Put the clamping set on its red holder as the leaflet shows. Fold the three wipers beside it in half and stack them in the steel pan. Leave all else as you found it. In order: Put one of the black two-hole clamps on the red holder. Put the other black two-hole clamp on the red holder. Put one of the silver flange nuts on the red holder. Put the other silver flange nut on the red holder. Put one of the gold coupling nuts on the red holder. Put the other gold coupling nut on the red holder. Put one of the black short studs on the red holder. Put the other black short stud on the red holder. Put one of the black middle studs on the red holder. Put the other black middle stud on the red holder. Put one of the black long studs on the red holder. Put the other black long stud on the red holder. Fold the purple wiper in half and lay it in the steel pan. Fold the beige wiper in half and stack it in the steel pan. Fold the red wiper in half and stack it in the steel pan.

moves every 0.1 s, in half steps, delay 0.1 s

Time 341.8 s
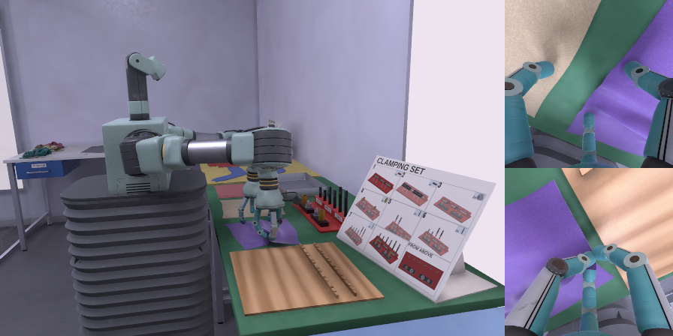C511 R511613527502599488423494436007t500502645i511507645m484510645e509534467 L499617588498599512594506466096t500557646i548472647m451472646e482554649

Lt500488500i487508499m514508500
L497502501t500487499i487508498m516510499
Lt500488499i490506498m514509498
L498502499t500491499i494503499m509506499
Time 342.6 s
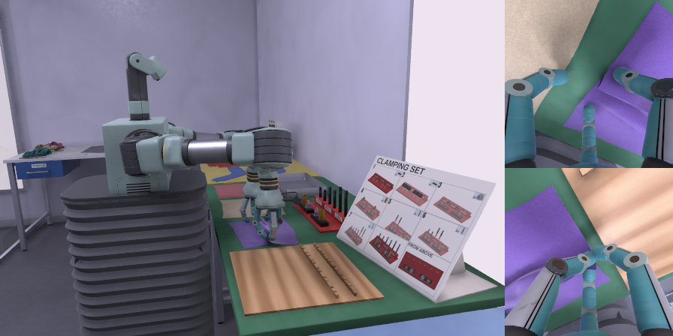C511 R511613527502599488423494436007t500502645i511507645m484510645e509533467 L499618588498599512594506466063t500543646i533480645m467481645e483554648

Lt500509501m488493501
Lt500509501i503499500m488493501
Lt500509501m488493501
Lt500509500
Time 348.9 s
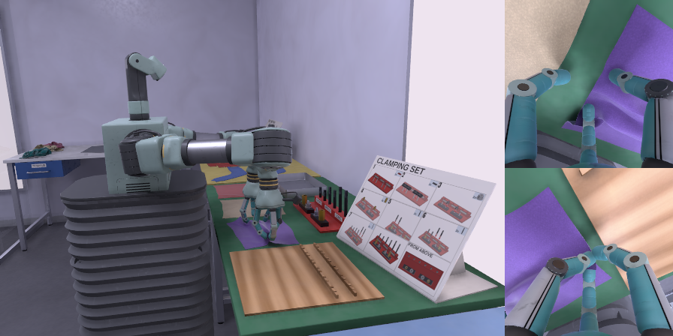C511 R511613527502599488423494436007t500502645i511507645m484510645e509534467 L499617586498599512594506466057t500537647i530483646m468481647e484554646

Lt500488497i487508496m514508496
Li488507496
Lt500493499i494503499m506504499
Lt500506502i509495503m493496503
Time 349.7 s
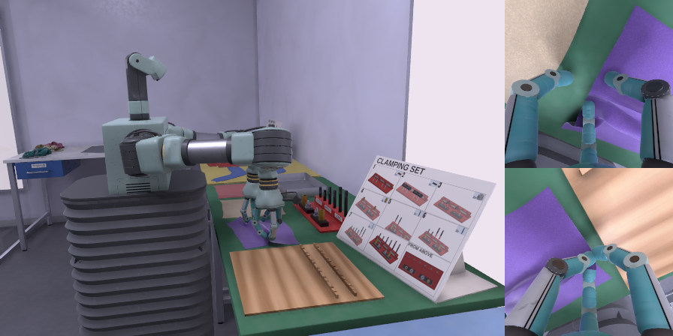C511 R511613527502599488423494436007t500502645i511507645m484510645e509533467 L499618585498599512594506466047t500532646i528484646m473484646e484554646

L499500497t500499500i497502499m503502499
Lt500494499i491505498m508505498
Lt500490497i487507495m513507495
L498500499t500493498i492504497m508505497
Lt500496499i497502499m504502499
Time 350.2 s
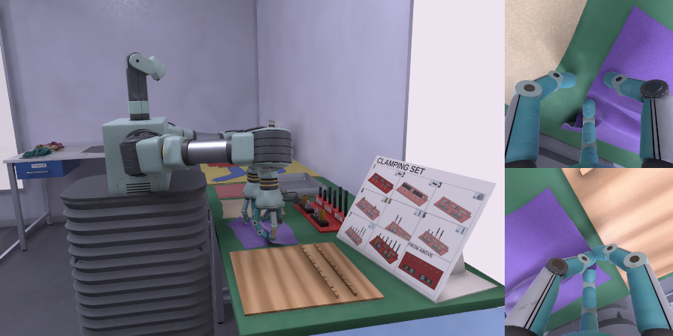C511 R511613527502599488423494436007t500502645i511507645m484510645e509534467 L500618585498599512594506466039t500530646i523487645m477487645e484554646

Lt500500501i502499501m498499501
L498498499t500502502i504498503m495497503
Lt500503502i506497503m494496503
L499498497t500504502m495497503
Li503498501
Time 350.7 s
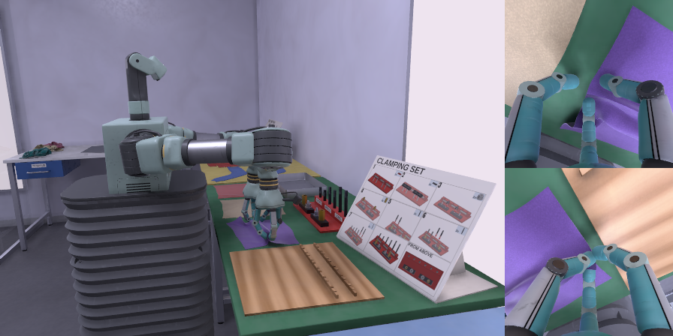C511 R511613527502599488423494436007t500502645i511507645m484510645e509533467 L500618585498599512594506466032t500524645i521488645m479488645e484554645

Lt500505502m497499501
Lt500505501
Lt500505501m496499501
Lt500506501
Lm496498501
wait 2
Lm496499501
hold
Lt500504502m496499501
hold
Lt500503502
hold
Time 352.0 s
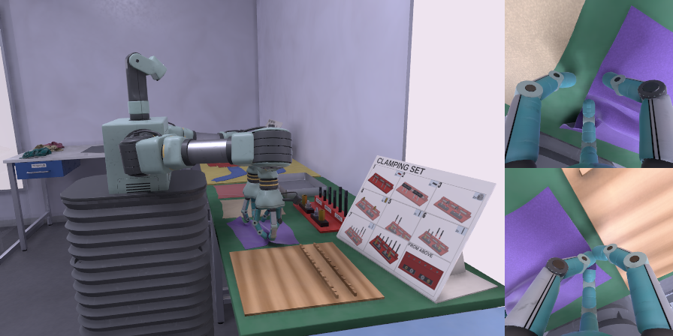C511 R511613527502599488423494436007t500502645i511507645m484510645e509534467 L500618585498599512594506466040t500528647i524486646m475486647e484554645

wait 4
Lt500504500m498499500
Lm499499500
hold
hold
L499500502t500505501i503498500m497498501
L501500503t500508501i505497500m495497501
L503500504t500509501m494497501
L504500505t500509501i504498501m493496501
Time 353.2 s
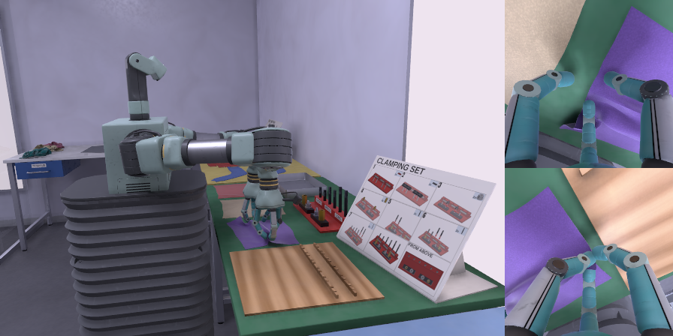C511 R511613527502599488423494436007t500502645i511507645m484510645e509534467 L500618585498599512594506466045t500531646i527485646m474485646e484554645

L504500505t500509500i503498500m492495500
L504500505t500510500i504498500m491495500
L503500504499498502500t500509500m491495500
L503500504t500509500i504497500m490494500
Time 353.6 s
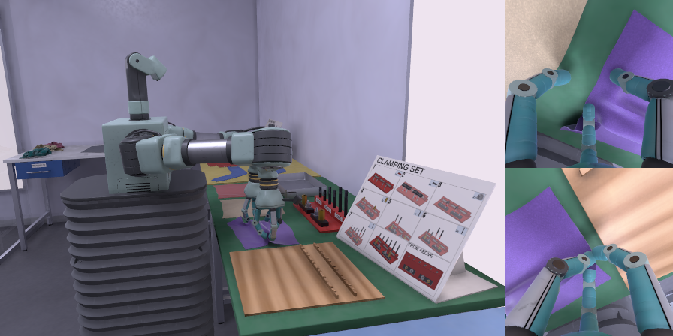C511 R511613527502599488423494436007t500502645i511507645m484510645e509534467 L501618585498599512594506466056t500538646i530483647m469482646e484554646

L503500504i503498500
L504500505t500508500i504497500m491495500
L504498505t500506501
L503498504t500507501i505498500m492496500
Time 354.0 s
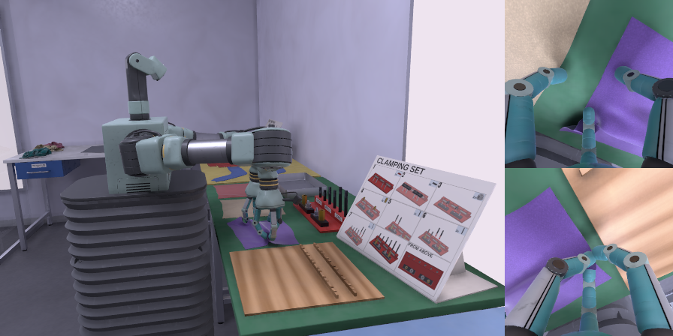C511 R511613527502599488423494436007t500502645i511507645m484510645e509534467 L502618586497599512594506466069t500545646i534480647m462478646e484554646

L503498504t500505501
L504500505t500507500i505498500
L506500505t500506500i503498500m502501500
L504500505t500507500i504497500m502501501
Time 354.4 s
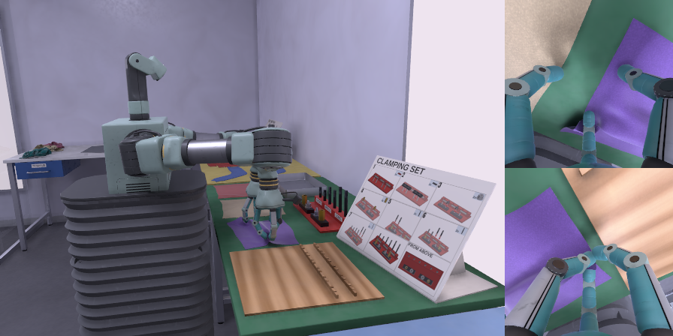C511 R511613527502599488423494436007t500502645i511507645m484510645e509534467 L502617587497599511594506466081t500549646i539478647m455474646e483554647

L504498505
L504498505
Lt500502500i498501500m502501500
Lt500494500i492505499m507504499
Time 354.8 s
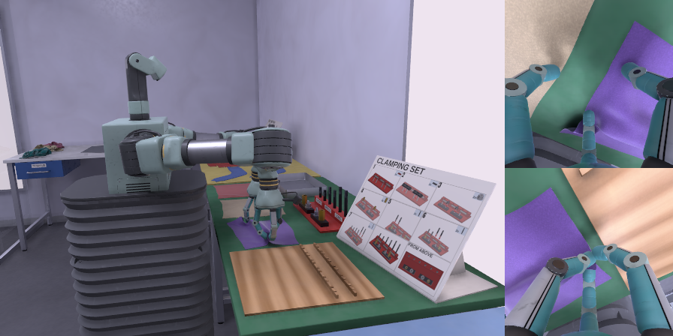C511 R511613527502599488423494436007t500502645i511507645m484510645e509534467 L503617587497599511594506466085t500553646i542476647m456475647e483554647

Lt500487499i486508498m514508498
Lt500482498i482511496m519511496
Li488507498m513507498
Lt500491499i493504499m507504499
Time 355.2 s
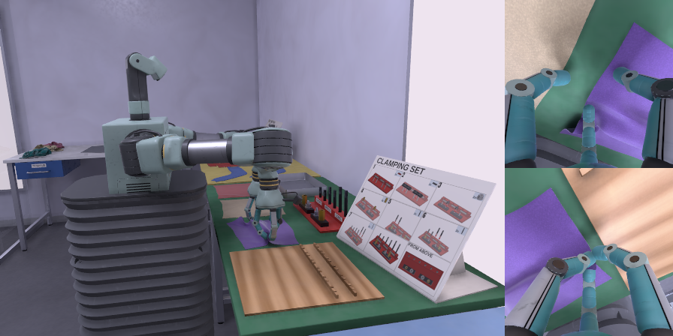C511 R511613527502599488423494436007t500502645i511507645m484510645e509534467 L504618587497599512594507466053t500539645i527484644m471483644e483554647

Lt500511502i516491503m486492503
Lt500514502i518489503m484491503
hold
Lt500509500m492496500
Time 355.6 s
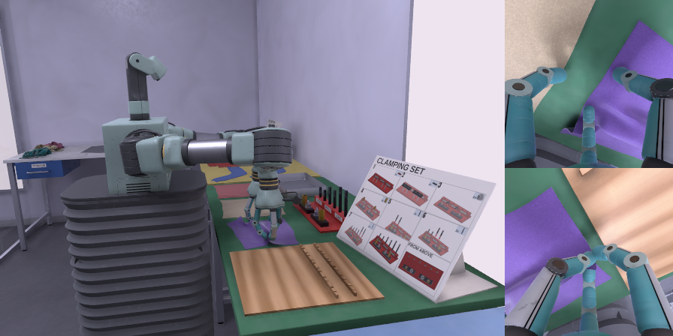C511 R511613527502599488423494436007t500502645i511507645m484510645e509533467 L504617587497599512594507466071t500545646i538478647m463478647e483554647

Lt500505500m496498500
hold
Li501500500m498499500
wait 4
Lt500501501
hold
hold
Lm501500500
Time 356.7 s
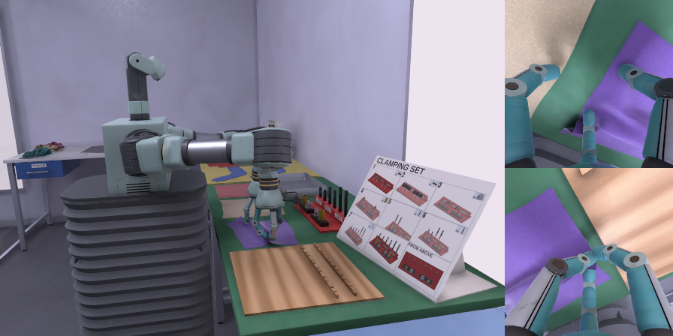C511 R511613527502599488423494436007t500502645i511507645m484510645e509533467 L504617587498599512594506466082t500550647i542476647m457475647e483554647

Lt500501500
L497500501501500503500
L497500501500500504500
L498500499499500506500
L500500500499500506500
L498500499499500506500t500500499
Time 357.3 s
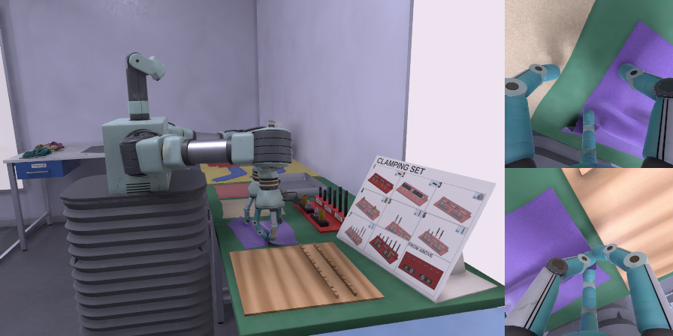C511 R511613527502599488423494436007t500502645i511507645m484510645e509533467 L504617587496599511594508466082t500550647i542476647m458475647e483554647

hold
hold
Lt500500501
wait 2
L502502501
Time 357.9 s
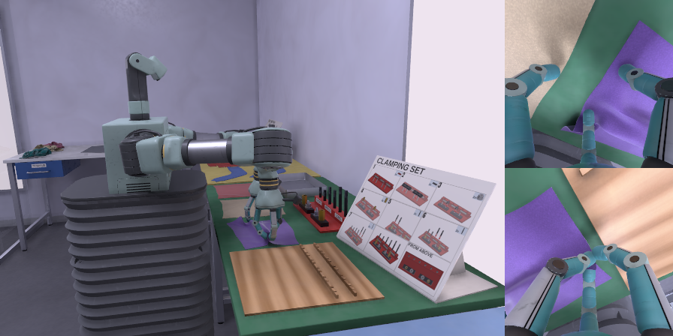C511 R511613527502599488423494436007t500502645i511507645m484510645e509533467 L504617587494599511594509466082t500549646i542476647m458475647e483554647

L504502502
L508502502
L510502503t500501500
L512502504
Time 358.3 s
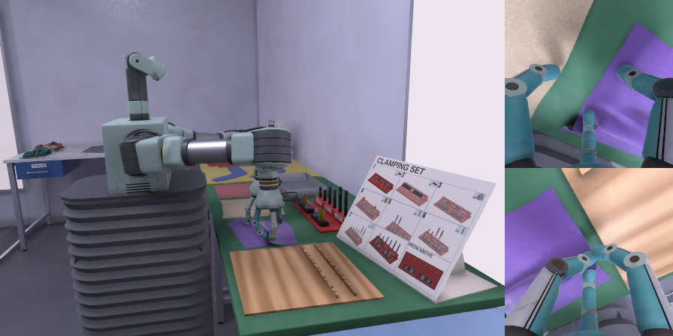C511 R511613527502599488423494436007t500502645i511507645m484510645e509533467 L505617587494599510594509466080t500547647i542476647m458475647e483554647

L511502506t500503500
L511500506t500505501
L512500504502498501500
L513500505t500506501
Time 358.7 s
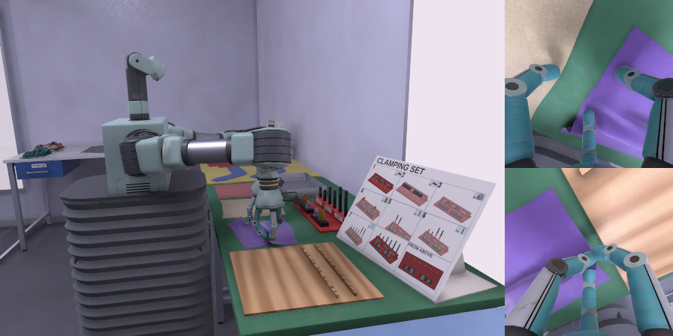C511 R511613527502599488423494436007t500502645i511507645m484510645e509534467 L506617588494599510593510466079t500545646i542476647m458475647e484554646

L513502505t500507501
L513502505t500508500
L512502504t500508500
L512502504t500509500
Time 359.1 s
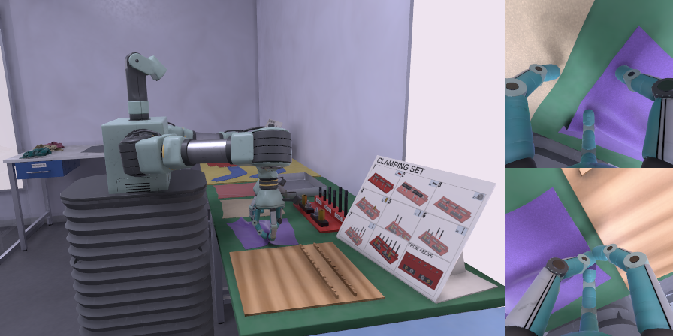C511 R511613527502599488423494436007t500502645i511507645m484510645e509534467 L508617588493599511594510466080t500546646i542476647m458475647e484554646

L512502504
L512500504t500508501
L512500504t500508501
L510502503
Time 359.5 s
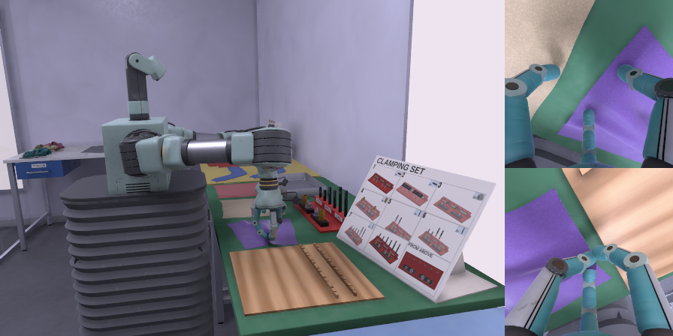C511 R511613527502599488423494436007t500502645i511507645m484509645e509534467 L510617588493599511594510466081t500548646i542476647m458475647e484554646

L505502503
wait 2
L501498503
L499496502
L495492502
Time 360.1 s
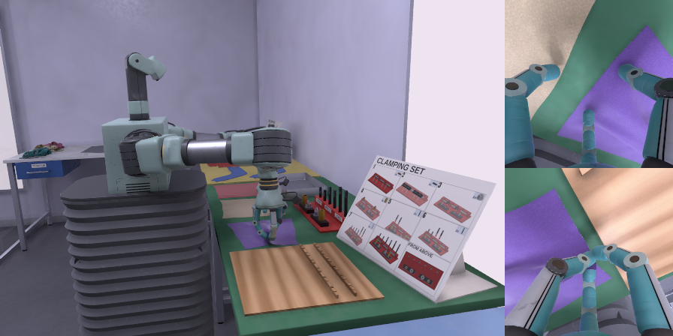C511 R511613527502599488423494436007t500502645i511507645m484509645e509534467 L511617589494599511594510466083t500551647i542476647m458475647e484554645

L491488500
L485488499501500498500t500502500
L480492496t500496500
L476496494500500496500t500494500
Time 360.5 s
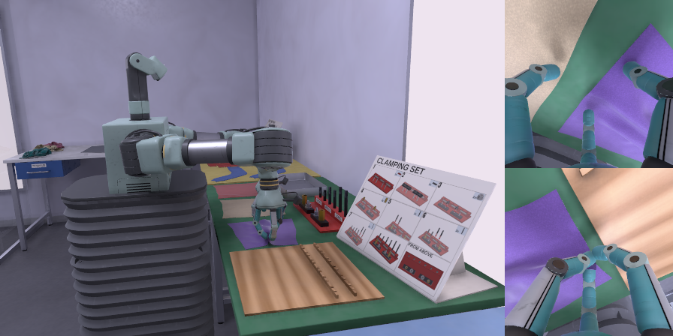C511 R511613527502599488423494436007t500502645i511507645m484509645e509533467 L510616589494599511594510466086t500555647i542476647m458475647e484553646

L476496494
L477496497502500496500
L477496497502500496500
L477498497502502496500
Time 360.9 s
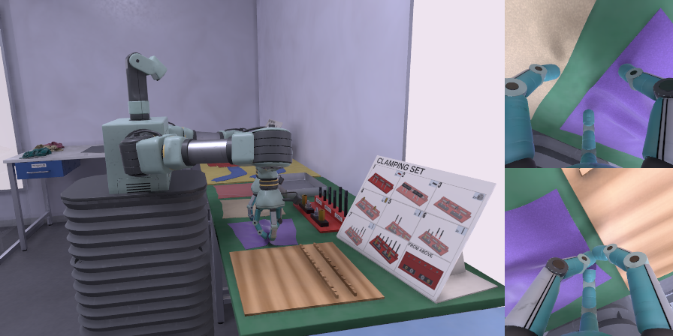C511 R511613527502599488423494436007t500502645i511507645m484509645e509533467 L507615588496599511594508466082t500550647i542476647m458475647e484552646

L478498495500502496500
L480500496
L484502496
L489504499
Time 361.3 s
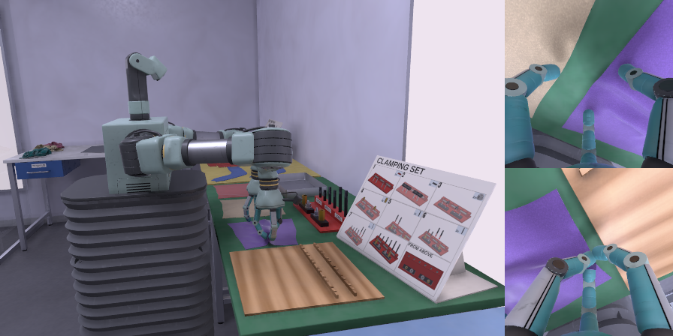C511 R511613527502599488423494436007t500502645i511507645m484509645e509533467 L503616587498599512594506466082t500550647i542476647m458475647e484552647

L494504499
hold
L498500499
hold
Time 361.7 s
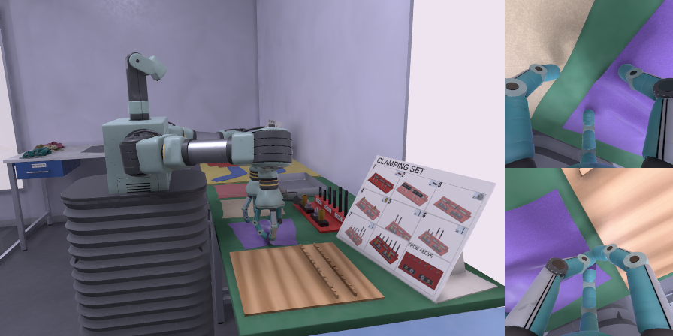C511 R511613527502599488423494436007t500502645i511507645m484509645e509533467 L502616587498599512594506466082t500550647i542476647m458475647e484553647

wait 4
L497500501
L497502501
L497504501
L499506502
L499506502
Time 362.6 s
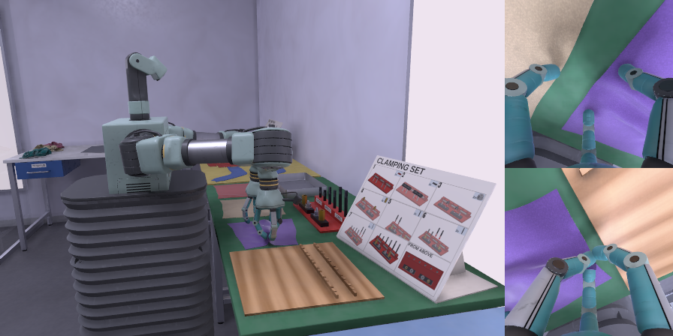C511 R511613527502599488423494436007t500502645i511507645m484509645e509533467 L502617587498599512594506466082t500550647i542476647m458475647e483553647

L498508504
Lt500500499m500501500
L496506503
hold
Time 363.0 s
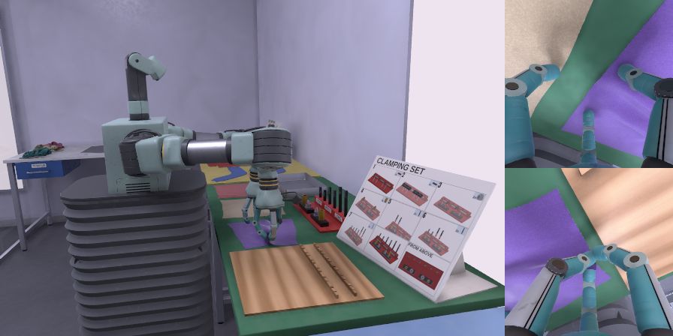C511 R511613527502599488423494436007t500502645i511507645m484509645e509533467 L502618587498599511594506466082t500549646i542476647m458475646e483554647

hold
L499506502503500499500m500501501
Lt500499501
Lm500502501
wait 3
L496506503
Lm500503501
hold
hold
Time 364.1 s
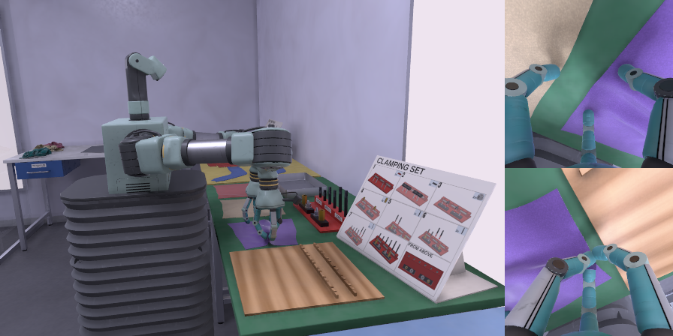C511 R511613527502599488423494436007t500502645i511507645m484509645e509534467 L502617587498599511594505466082t500549647i542476647m458475646e483554647

L497506501t500497500i496502500m503503501
L496506500t500491499i489506499m511507499
L494508499t500485498i482510497m518511497
L494508499t500483497i481511495m521513495
L494506499t500483497i484509495m520512495
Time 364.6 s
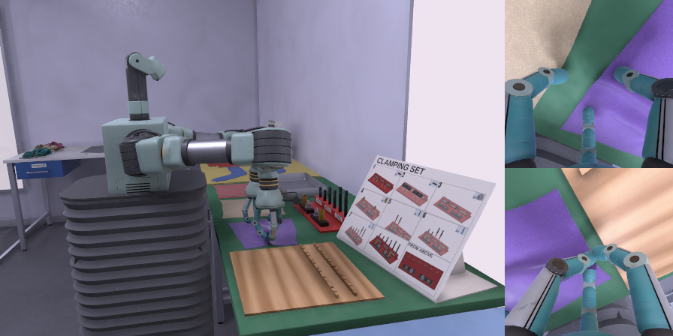C511 R511613527502599488423494436007t500502645i511507645m484509645e509534467 L502618586499599512594505466061t500542646i530483645m467480645e483554647

L492504498t500487498i492505498m510506498
L490502497t500495500i500500501m500501501
Rt500503498 L490502497t500503502i509495504m492495504
L490502497t500507502i513492504m487493504
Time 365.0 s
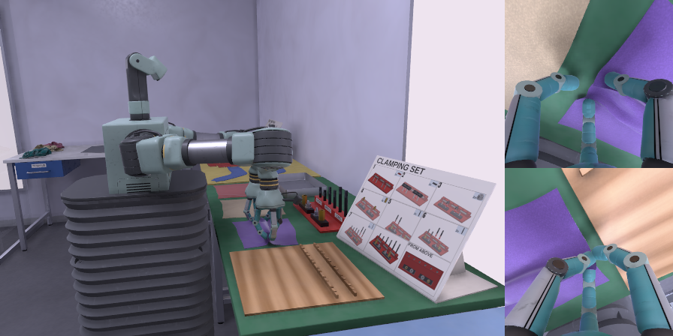C511 R511613527502599488423494436007t500502645i511507645m484510645e509533467 L502618586499599512594505466036t500531644i520488643m479488643e484554646

L491502495t500505502i510495503m491495503
L492504494t500505502m493496502
L492504494t500503502i501500501m497498502
L490504493t500499500i495503499m502501500
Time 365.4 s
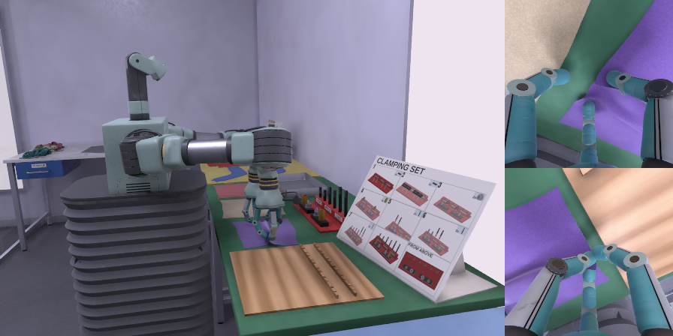C511 R511613527502599488423494436007t500502644i511507645m484510645e509533467 L501618586499599512594505466050t500534646i531482646m473485645e484553646

Lt500494499i489506497m508505498
L490506493t500488497i483509494m514508495
Lt500486496i484509494m515509494
L490504497t500489498i490506497m510506497
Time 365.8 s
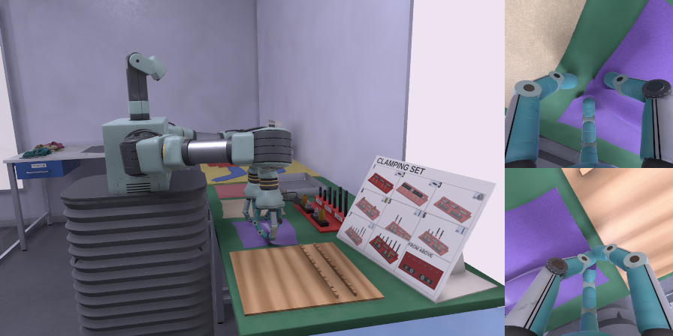C511 R511613527502599488423494436007t500502644i511507645m484510645e509534467 L501618585499599512594505466031t500528645i519489643m483490643e484553645

Lt500495500i498501501m502502501
Lt500500502i503498503m497499503
L496500500i504498503m496498503
Li503498503m496498503
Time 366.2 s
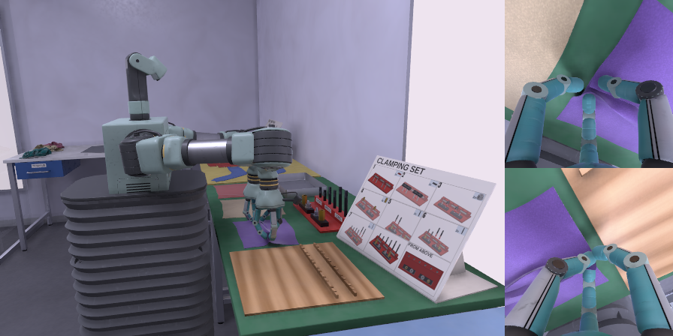C511 R511613527502599488423494436007t500502644i511507645m484510645e509533467 L500618585499599512594505466020t500522644i515491643m487493643e484554645

Lt500501501i503498502m497498502
hold
Lt500502502i502499501m498499501
hold
Li502499501
Lm498499501
Lt500500501i498501499m501500500
Lt500496499i492504497m506503498
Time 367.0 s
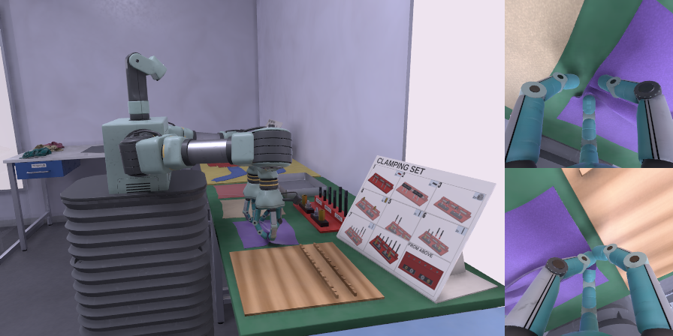C511 R511613527502599488423494436007t500502644i511507645m484510645e509533467 L500618585499599512594505466026t500522645i520489646m483491645e484553645

Lt500491497i486508494m512507494
Lt500488495i485509492m515509492
Li489507494
Lt500494498i496503498m505503498
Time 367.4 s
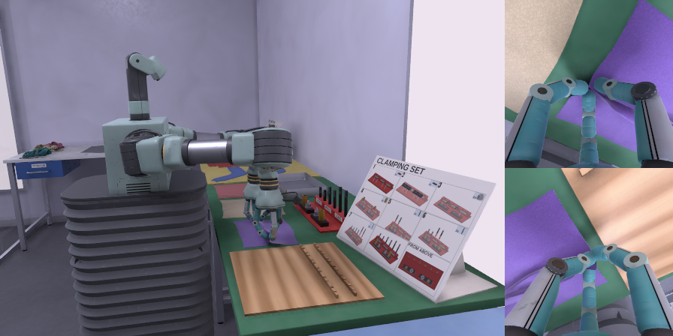C511 R511613527502599488423494436007t500502644i511507645m484510645e509534467 L500619584499599512594505466006t500515643i508496641m493496641e484554645

Lm505502498
Lt500493498i494503498m507503497
Lt500492497i493503497m508504496
Li492504496
Lt500491496i492504495m509505495
Li491504495
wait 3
Lm510505495
hold
hold
Lt500491497i491505495
hold
hold
Lt500491496i490505495m511506494
hold
Lt500490495i490505494m511506493
hold
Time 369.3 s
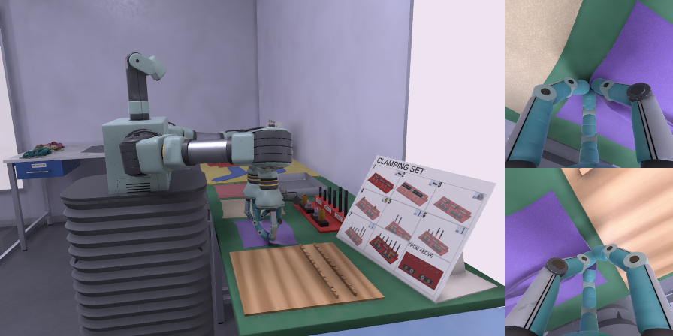C511 R511613527502599488423494436007t500502644i511507645m484510645e509534467 L500618584499599512594505466003t500513644i507496643m493496643e484554645

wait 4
R497496501 L496500503
R497494501 L496498503
R497492501 L496494503
R497490501 L496490503t500490496
R498490499 L497486501
R498488499 L497482501i489506494m512506493
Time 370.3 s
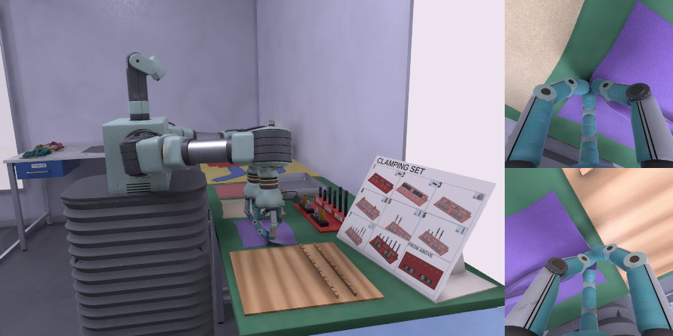C511 R511612527502599488423494436007t500502644i511507645m484510645e509533467 L500617585498599512594506466002t500512644i507496643m493496643e484553645

R498488499 L498482499m512507493
R497488501 L497482501t500490495
R497490501 L497482501i488506493m513507492
R497490501 L499482502
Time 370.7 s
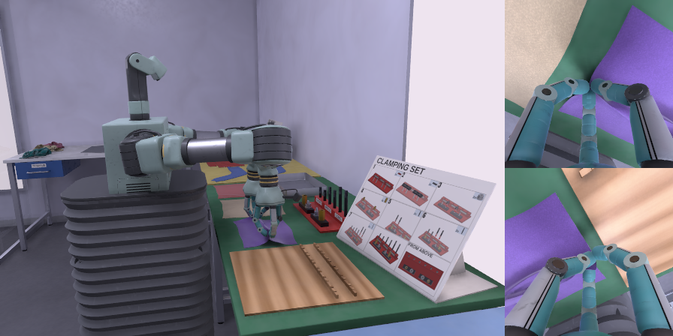C511 R511610527502599488423494436007t500502644i511507645m484510645e509532467 L500615584498599512594506466002t500512645i507496643m493496644e485551645

R497488501 L500480500
R497488501 L498482499
R498488499 L498482499
R498488499 L497482501
